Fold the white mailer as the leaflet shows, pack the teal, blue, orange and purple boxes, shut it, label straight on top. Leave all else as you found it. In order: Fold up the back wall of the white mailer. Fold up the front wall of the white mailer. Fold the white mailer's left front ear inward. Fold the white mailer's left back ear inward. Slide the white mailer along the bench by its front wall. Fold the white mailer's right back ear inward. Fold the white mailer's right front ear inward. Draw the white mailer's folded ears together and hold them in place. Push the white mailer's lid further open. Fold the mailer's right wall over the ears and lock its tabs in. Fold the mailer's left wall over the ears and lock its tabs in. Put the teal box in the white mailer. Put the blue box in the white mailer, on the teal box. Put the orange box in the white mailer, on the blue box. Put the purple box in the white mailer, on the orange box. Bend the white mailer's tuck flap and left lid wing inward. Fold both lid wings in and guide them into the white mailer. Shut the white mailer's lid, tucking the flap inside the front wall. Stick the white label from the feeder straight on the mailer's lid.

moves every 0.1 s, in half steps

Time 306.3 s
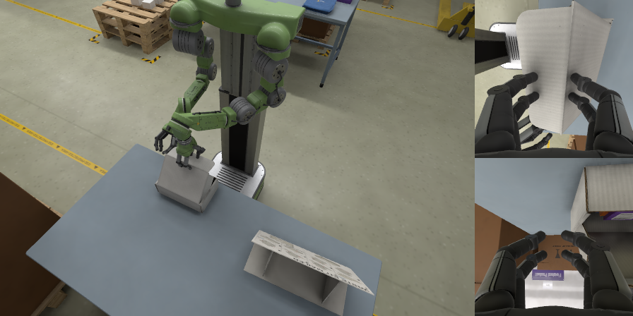C553 R409755448459557429588504452024t518480647i518520647m482520647r482480646e460720568 L449740423502600503456504410051t519533647i518467647m482467647r482534647e508699464

R481482460536498481500
R479482460536498481500 Lr500499499
R477482460534498483500
R478480458534500483500
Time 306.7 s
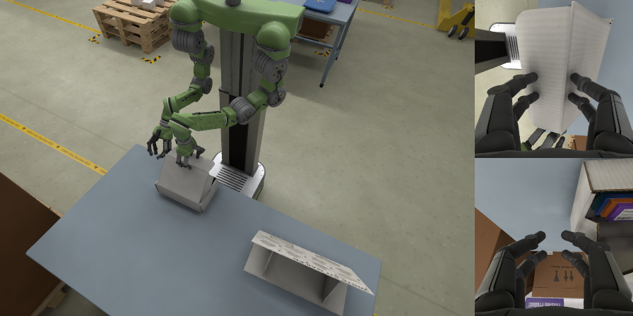C553 R405752440469578446589504454024t518480647i518520647m482520647r482480646e454726545 L449740423502600503456504410050t519533647i518467647m482467647r482533646e508699464

R476482454534500481500t500494500i500506500m500505500r500494500
R474482450532496479500t500489500i500512500m500511500r500489500
R471484443530496477500t500484500i500516500m500516500r500484500 Lt499500500
R469486439528496474500t500483500i500518500m500518500r500482500 Lt499500499
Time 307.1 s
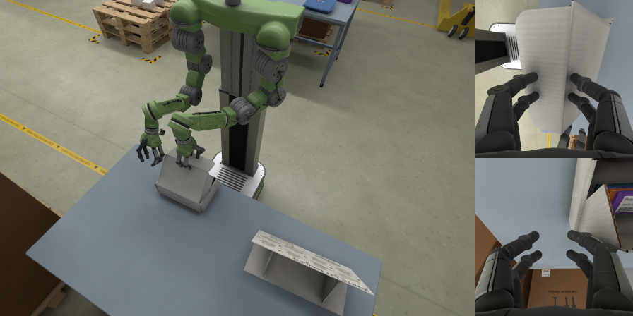C553 R399749428484592465590499456049t518467647i518532647m482532647r482468647e442723517 L449740423502600503456504410050t518533647i518467647m482467647r482533646e508699464

R473488437525494472500t500482500i500519500m500519500r500481500
R477492438523494472500t500483500i500519500m500518500r500481500
R490500437517494469500r500487500
R504508434511496467500i500507499 Lr500500501
